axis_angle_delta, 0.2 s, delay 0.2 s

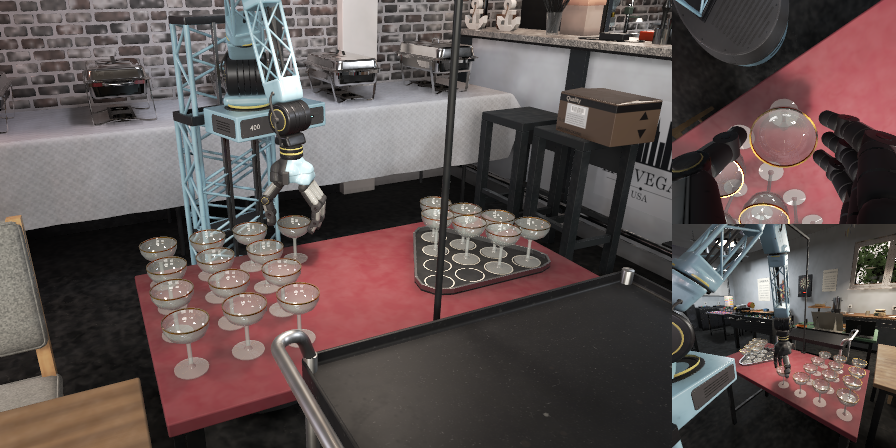R 508 -168 117, 0 0 -100, 80 60 0, 102, tips 0 -63 176, 30 54 178, 0 62 178, -30 54 178. Base. Camera 1633 -997 689, -70 61 -39, 66 75 -1

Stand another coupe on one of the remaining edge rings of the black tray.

position: 0.0 0.0 -0.2; rotation: -0.59 -0.75 0.30 0.1; gripper: 10.3; thumb: 0.0 0.0 0.0; index: 0.0 0.0 0.0; middle: 0.0 0.1 0.0; ring: 0.0 0.0 0.0
base: 0.0 0.0 0.0
